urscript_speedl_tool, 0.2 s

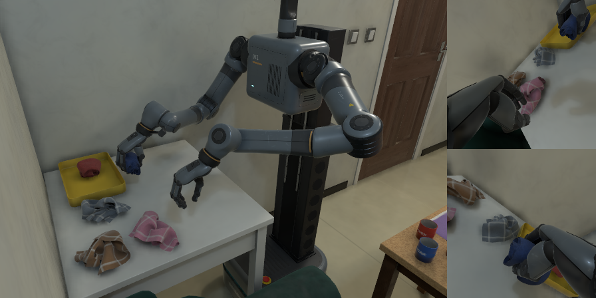R -332 599 1014, -3 100 -2, -89 -4 -45, 18, tips 17 28 124, 25 62 125, 6 63 125, -13 56 121. L -102 567 788, -1 100 -1, 96 1 27, 19, tips 17 -29 123, 25 -65 125, 6 -65 124, -14 -65 121. Base. Camera 1477, 0 46 89, 100 0 0

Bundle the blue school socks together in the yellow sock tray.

speedl(in_tool([-0.088, 0.148, 0.006, -0.05, -0.04, -0.07]), a=5) # right
rq_move(213) # right
set_thumb([0.000, 0.000, 0.000]) # right
set_index([0.000, -0.007, 0.002]) # right
set_middle([0.000, 0.000, 0.000]) # right
set_ring([0.000, 0.000, 0.000]) # right
speedl(in_tool([0.000, 0.000, 0.000, 0.00, 0.00, 0.00]), a=5) # left
rq_move(204) # left
set_thumb([0.000, 0.000, 0.000]) # left
set_index([0.000, 0.000, 0.000]) # left
set_middle([0.000, 0.000, 0.000]) # left
set_ring([0.000, 0.000, 0.000]) # left
set_base([0.000, 0.000, 0.00])
